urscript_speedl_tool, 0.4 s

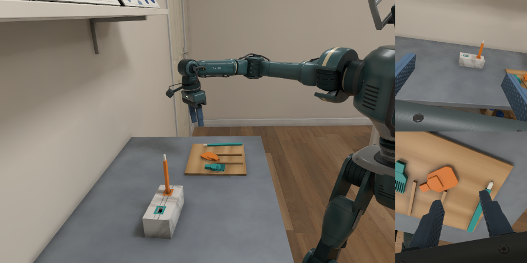R -19 383 1076, 11 99 3, -46 3 89, 46. L 438 171 481, -98 14 17, 18 6 98, 110. Base. Camera 534, -2 37 93, 100 5 0

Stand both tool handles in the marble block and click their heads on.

speedl(in_tool([-0.039, 0.105, 0.010, 0.11, -0.19, 0.69]), a=5) # right
rq_move(149) # right
speedl(in_tool([0.000, 0.000, 0.000, 0.00, 0.00, 0.00]), a=5) # left
rq_move(0) # left
set_base([0.000, 0.000, 0.000])
